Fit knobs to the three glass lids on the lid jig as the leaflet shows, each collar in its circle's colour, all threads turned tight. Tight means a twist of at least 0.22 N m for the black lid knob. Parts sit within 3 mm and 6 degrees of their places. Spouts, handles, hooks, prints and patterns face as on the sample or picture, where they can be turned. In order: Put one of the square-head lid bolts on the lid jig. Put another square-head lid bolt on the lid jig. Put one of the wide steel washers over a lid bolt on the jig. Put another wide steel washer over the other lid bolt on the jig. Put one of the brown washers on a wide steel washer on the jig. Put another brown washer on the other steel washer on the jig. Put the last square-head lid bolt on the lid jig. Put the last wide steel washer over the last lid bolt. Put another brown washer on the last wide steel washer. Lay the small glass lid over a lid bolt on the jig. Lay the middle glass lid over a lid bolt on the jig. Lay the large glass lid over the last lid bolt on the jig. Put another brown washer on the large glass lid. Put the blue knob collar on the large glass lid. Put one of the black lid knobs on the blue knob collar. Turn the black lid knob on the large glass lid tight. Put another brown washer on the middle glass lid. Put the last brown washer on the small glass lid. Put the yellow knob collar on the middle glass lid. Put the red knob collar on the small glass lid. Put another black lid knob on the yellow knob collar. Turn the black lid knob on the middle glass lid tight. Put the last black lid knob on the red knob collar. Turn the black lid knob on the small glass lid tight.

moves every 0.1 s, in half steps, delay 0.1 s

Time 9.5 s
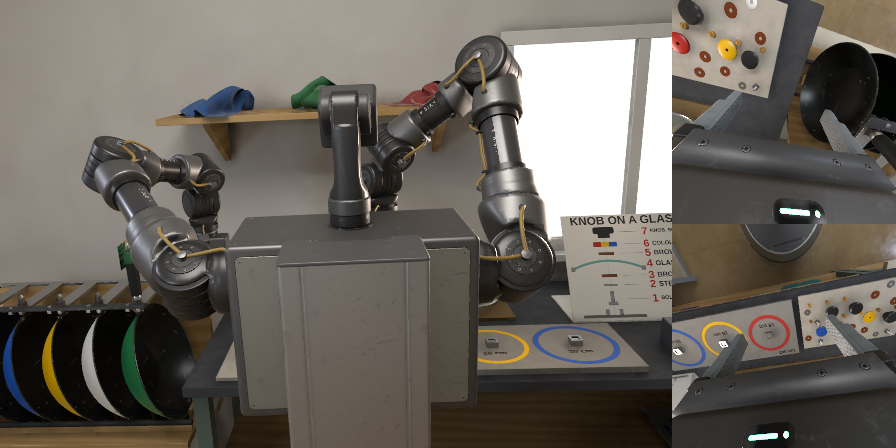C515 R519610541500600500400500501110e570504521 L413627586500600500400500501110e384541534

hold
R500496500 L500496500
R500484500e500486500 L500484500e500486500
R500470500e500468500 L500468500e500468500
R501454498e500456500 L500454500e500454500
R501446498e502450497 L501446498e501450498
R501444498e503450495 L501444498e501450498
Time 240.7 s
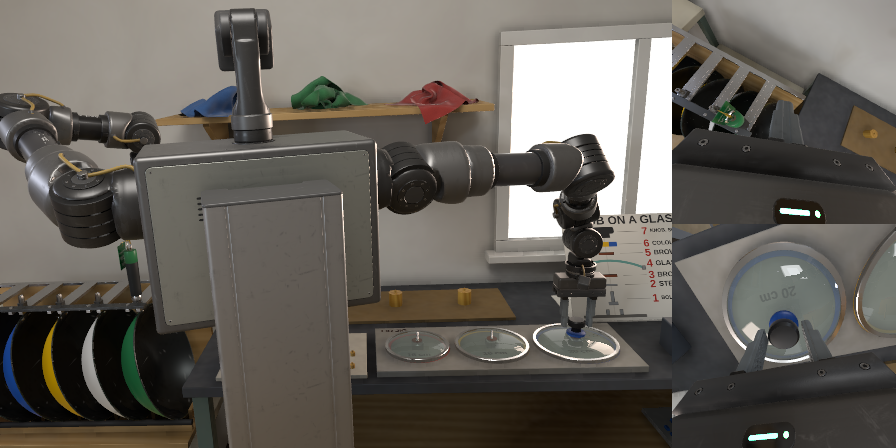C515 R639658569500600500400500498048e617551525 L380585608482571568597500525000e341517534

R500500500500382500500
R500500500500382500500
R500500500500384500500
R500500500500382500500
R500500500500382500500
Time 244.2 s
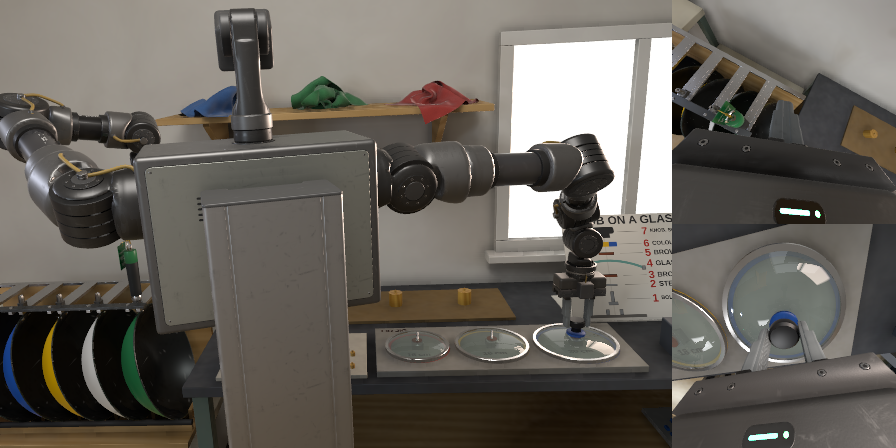C515 R639659569499600500598501479038e617551525 L380585608482571568597500525000e341517534

R499500497500618500500
R499500497500616500500
R499500497500616500500
R498500499498616499500
R498500499498618499500
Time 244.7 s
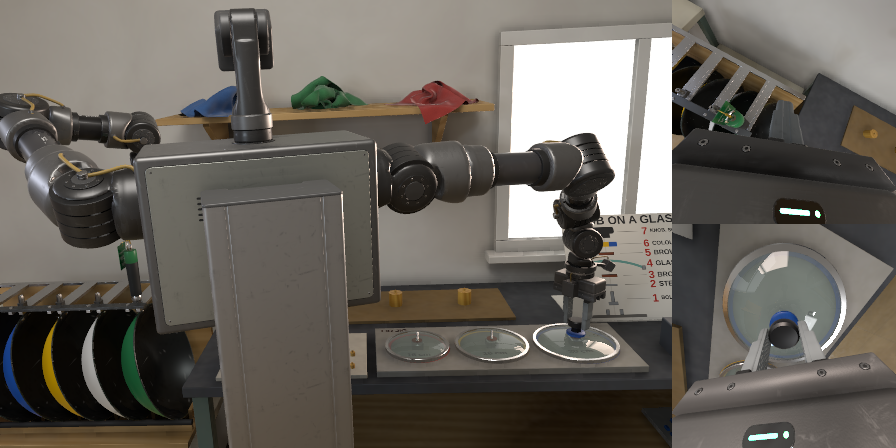C515 R639659569500600500545500411038e617551525 L380585608482571568597500525000e341517534

R498500499499618502500
R498500499500618500500
R498500499500616500500
R498500499500618500500
R498500499499618502500
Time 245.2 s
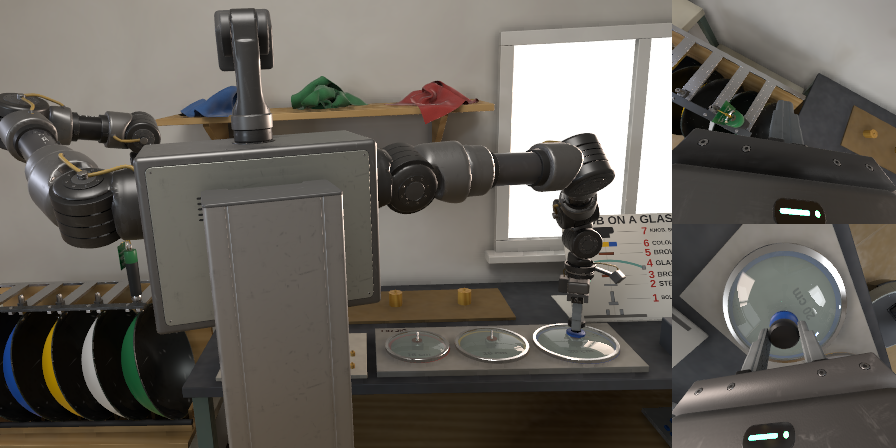C515 R639659569501600500449500414038e617551525 L380585608482571568597500525000e341517534

R498500499499618502500
R498500499500618500500
R498500499500618500500
R498500499500618500500
R498500499499618502500
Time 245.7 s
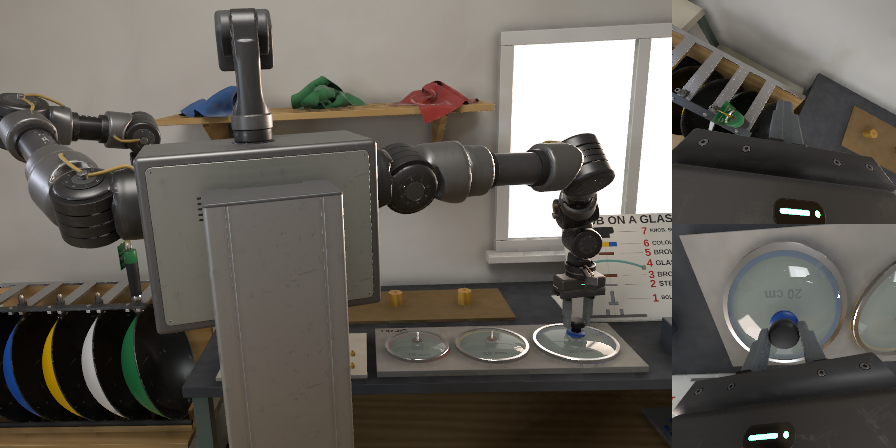C515 R639659569500600500400500497038e617551525 L380585608482571568597500525000e341517534

R498500499500616500500
R500500500500618500500
R500500500500618500500
R500500500502610501500
R500500500500574500500
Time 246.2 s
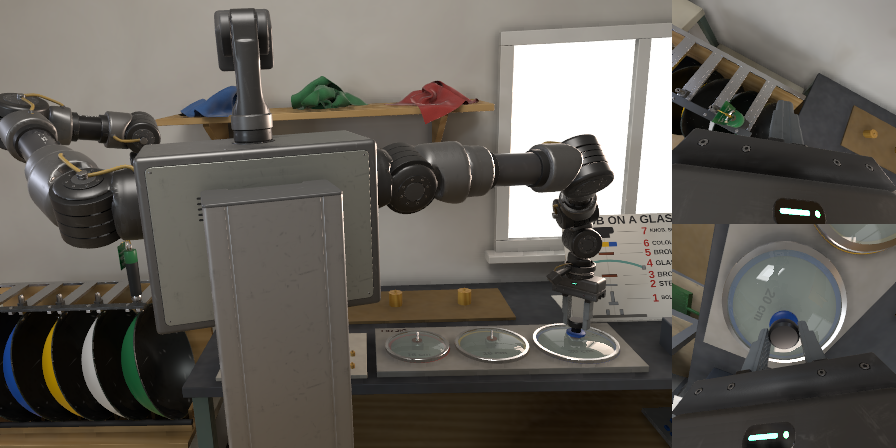C515 R639659569500600499444501583038e617551525 L380585608482571568597500525000e341517534

hold
R500500500500506500500
hold
hold
hold
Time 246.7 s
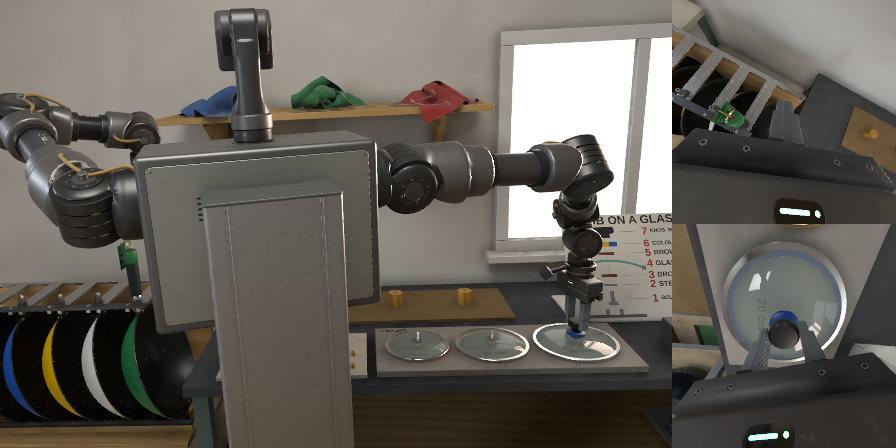C515 R639659569500600499474500596038e617551525 L380585608482571568597500525000e341517534

R500500500500494500510
R500500500500482500500
R500500500500446500500
R500500500500410500500
R498500499500388500500
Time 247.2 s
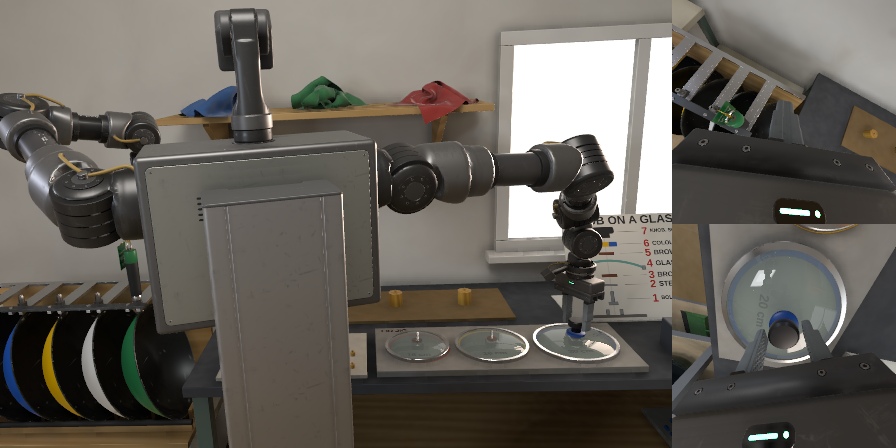C515 R639659569500600500451500587048e617551525 L380585608482571568597500525000e341517534

R498500499500382500500
R500498500500382500500
R500498500500380500500
R500500500499380502500
R500500500499380502500
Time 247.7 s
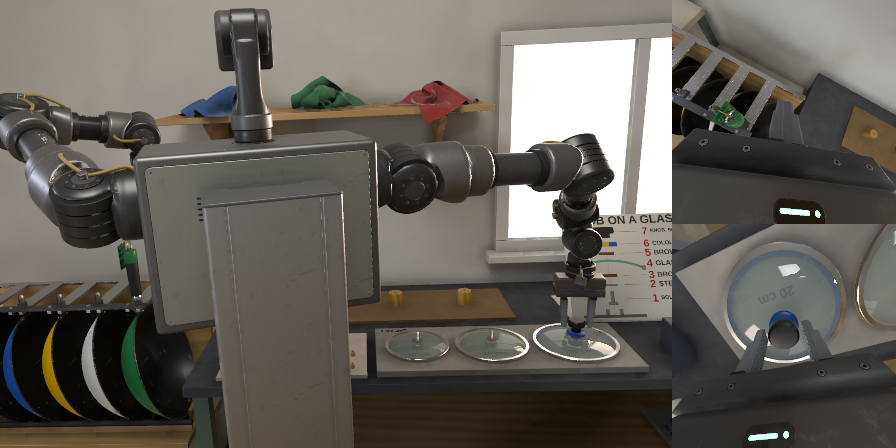C515 R639659569500600500400500505048e617551525 L380585608482571568597500525000e341517534

R500500500500382500500
R500500500500382500500
R498500499500380500500
R500500500500380500500
R501498498500382500500
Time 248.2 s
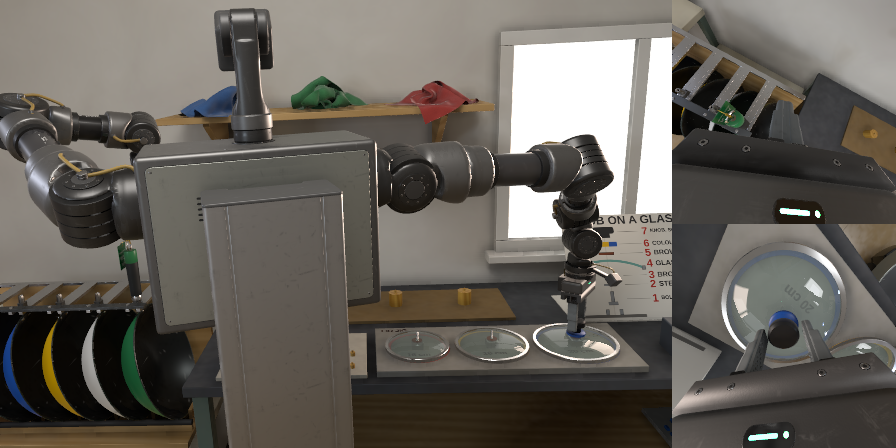C515 R639659569500600499443499418048e617551525 L380585608482571568597500525000e341517534

R500498500500382500500
R500498500500380500500
R500500500500380500500
R500500500500382500500
R500500500499380502500
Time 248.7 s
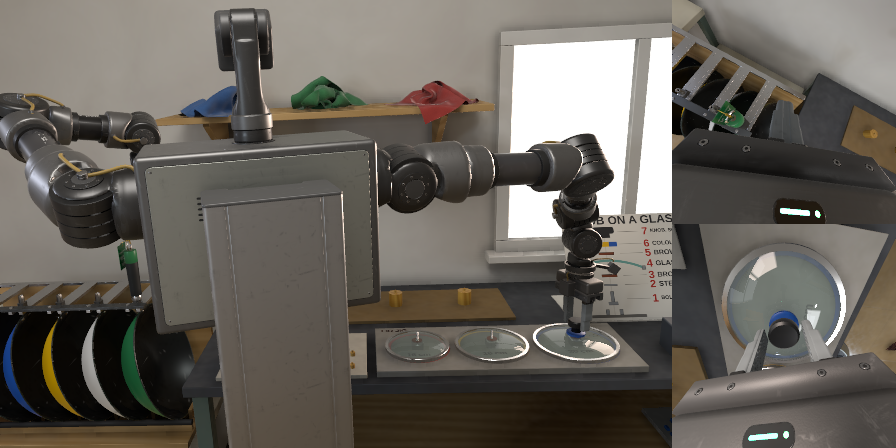C515 R639659569500600500540500408048e617551525 L380585608482571568597500525000e341517534

R500500500499380502500
R500500500500382500500
R500500500502382501500
R500498500502382501500
R500498500500382500500
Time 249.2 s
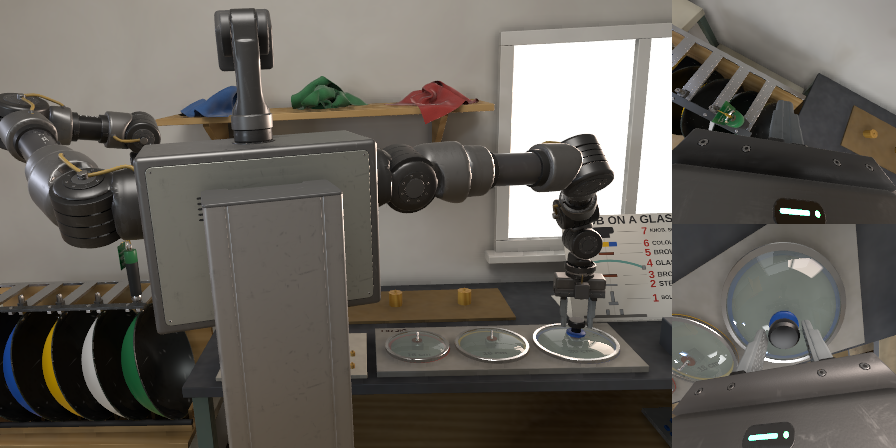C515 R639659569500600500600500496048e617551525 L380585608482571568597500525000e341517534

R498500499500388500500
R498502499500426500500
R500500500500468500500
hold
hold
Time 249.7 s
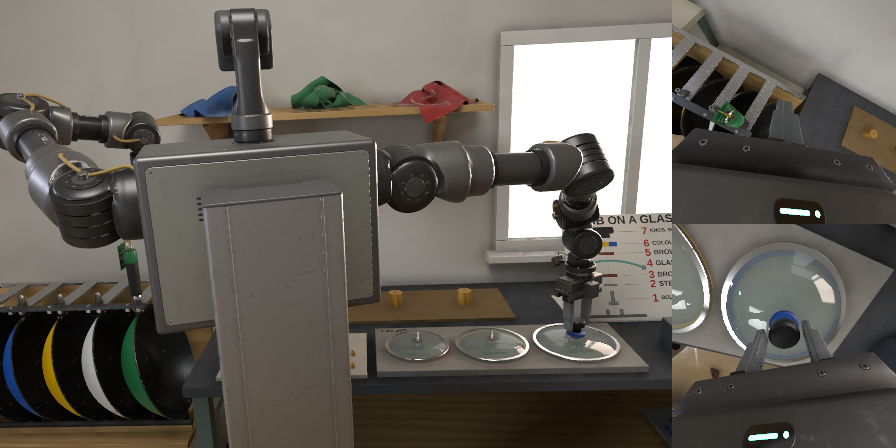C515 R639659569500600500588500548048e617551525 L380585608482571568597500525000e341517534

hold
R500500500500508500460
R500500500500522500460
R500500500500556500460
R498500499500588500461
R498500499500608500500
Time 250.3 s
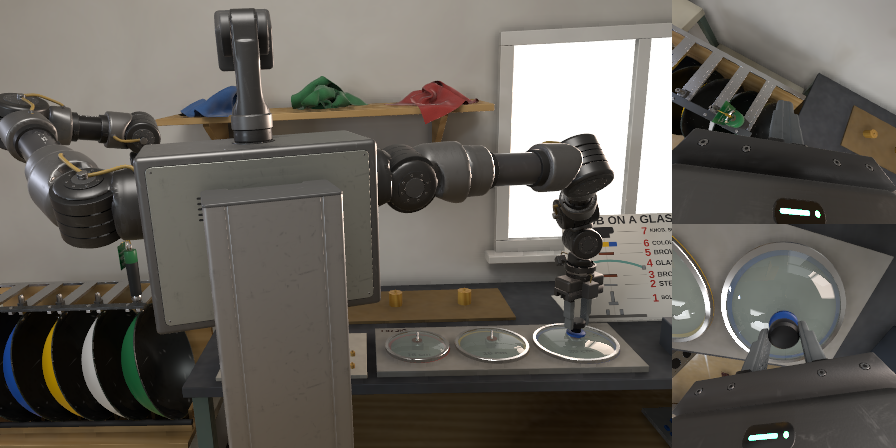C515 R639659569500600500595500532038e617551525 L380585608482571568597500525000e341517534

R500500500500614500500
R500500500500616500500
R500500500500614500500
R500500500500616500500
R500500500500614500500
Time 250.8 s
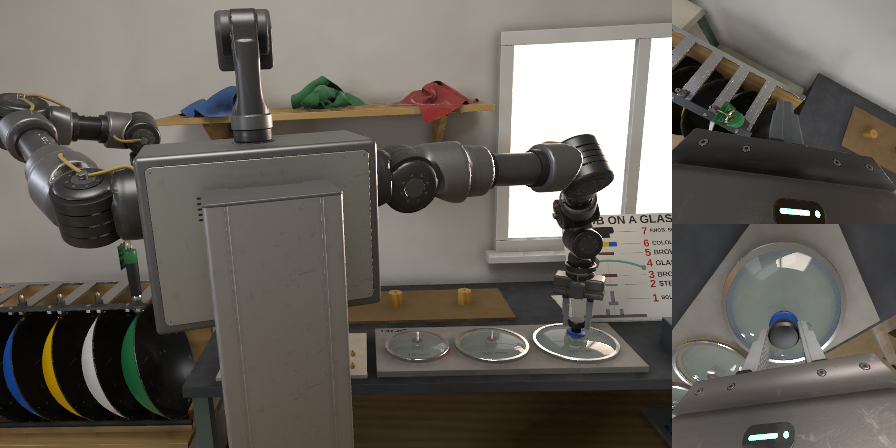C515 R639659569500600500581500441038e617551525 L380585608482571568597500525000e341517534

R500500500500614500500
R500500500498612499500
R500500500498614499500
R500500500500610500500
R498500499501588498500
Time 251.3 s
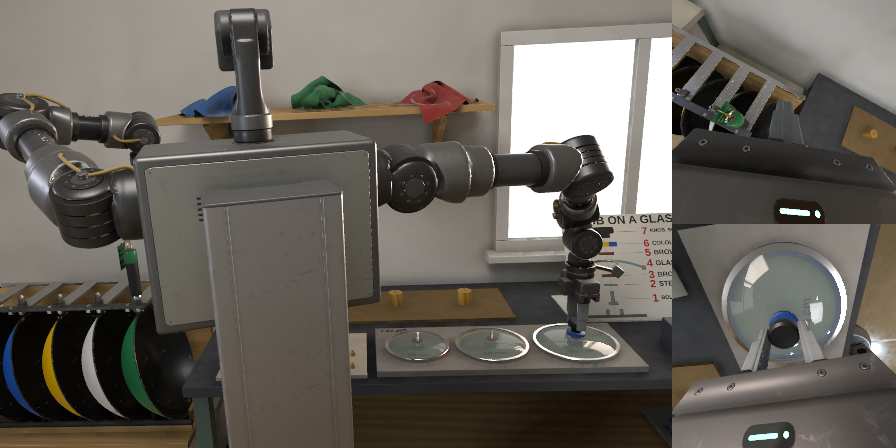C515 R639659569500600499497499400038e617552525 L380585608482571568597500525000e341517534

R498500499501568498500
R500500500500554500500
R500500500499550502500
R500500500498548499500
R498500499500548500500
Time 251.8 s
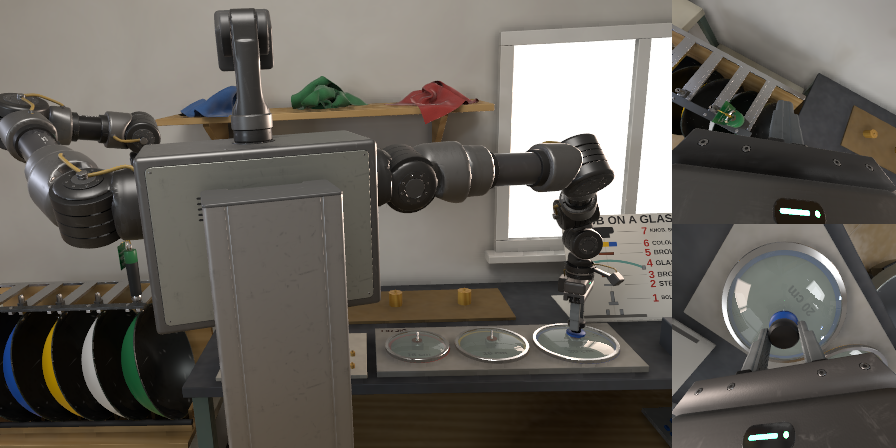C515 R639659569500600500441500420038e617551525 L380585608482571568597500525000e341517534

R499500497500548500500
R499500497500550500500
R498500499498550499500
R498500499498548499500
R498500499499538502500
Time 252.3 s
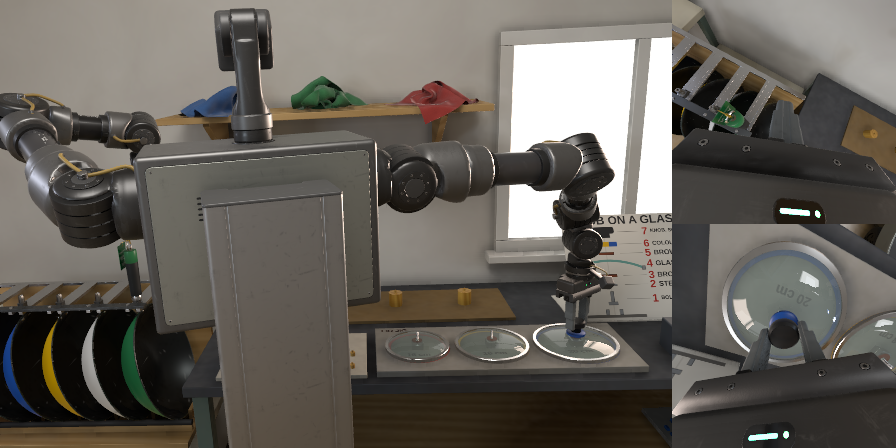C515 R639659569500600500413500450038e617551525 L380585608482571568597500525000e341517534

R498500499500526500500
R498500499500520500500
R498500499500518500500
R500500500500498500500
hold
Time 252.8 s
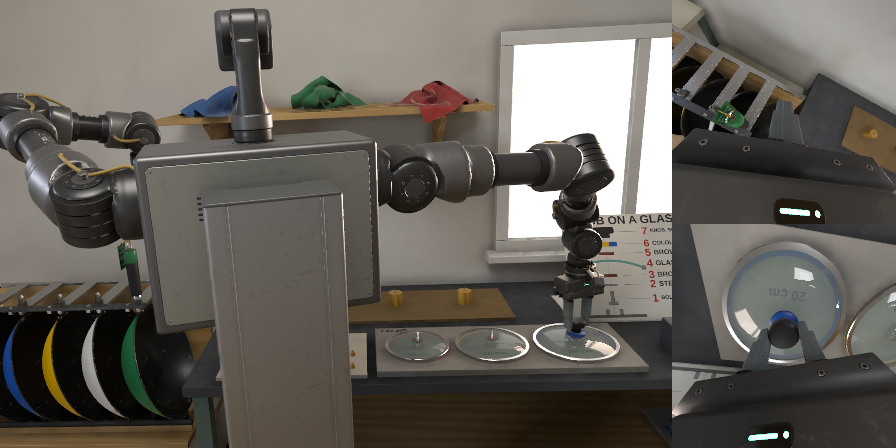C515 R639659569500600500404500471038e617551525 L380585608482571568597500525000e341517534

hold
hold
hold
R500500500500500500511
hold
hold
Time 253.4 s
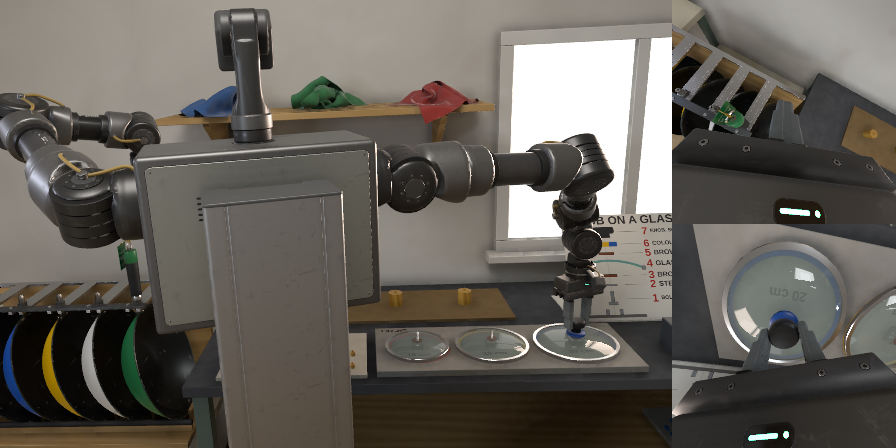C515 R639659569500600500406500467039e617551525 L380585608482571568597500525000e341517534

hold
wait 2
R498498499
R498494499
R500490500
R500482500
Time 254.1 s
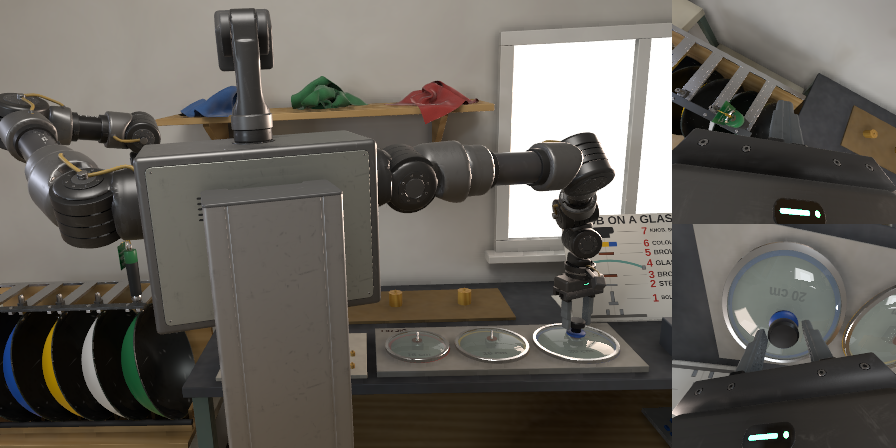C515 R639658569500600500405500468049e617550525 L380585608482571568597500525000e341517534

R498476499
R485474498
R469474498500498500500
R445478498500494500500
R428482496500492500500
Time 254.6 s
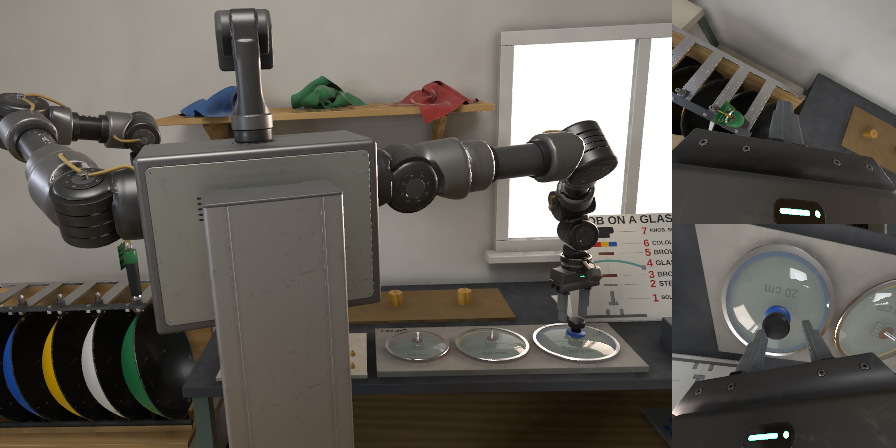C515 R635653569500600500406500467049e617545524 L380585608482571568597500525000e341517534

R405492495500490500500
R389498495500490500500
R379500493499488502500
R376500494499488502500
R378500495500488500500
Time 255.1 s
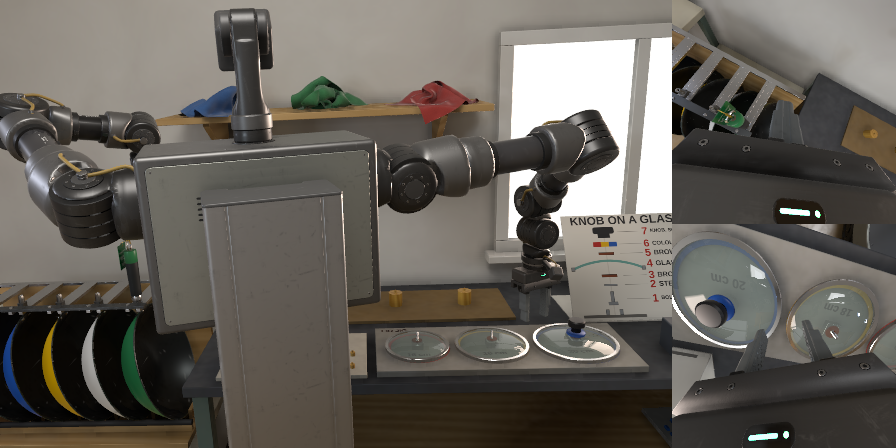C515 R610651568501600500409501458049e617539523 L380585608482571568597500525000e341517534

R376502494500488500500
R379502493499488502500
R377502492499488502500
R379502493499488502500
R379502493500488500500
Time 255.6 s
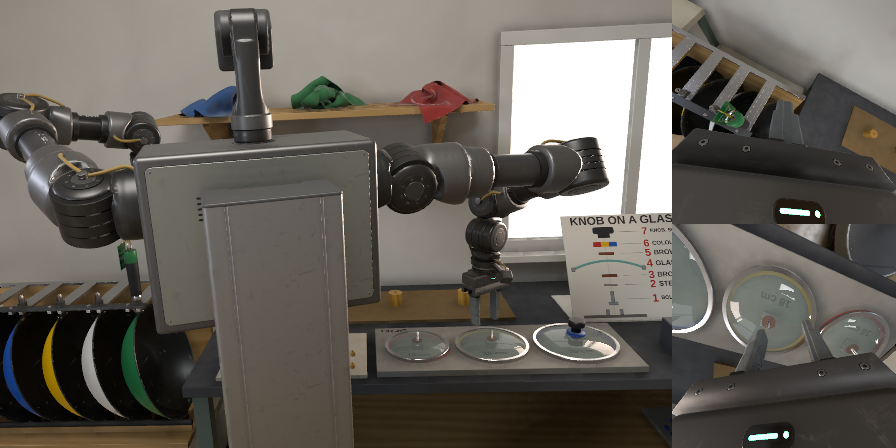C515 R579651566501600500414501449049e616552527 L380585608482571568597500525000e341517534

R391500496500488500500e464588553
R407500496500490500500e461554561
R419500496498492499500e464520569
R413502494497492501500e454508582
R404500497499490502500e440504592
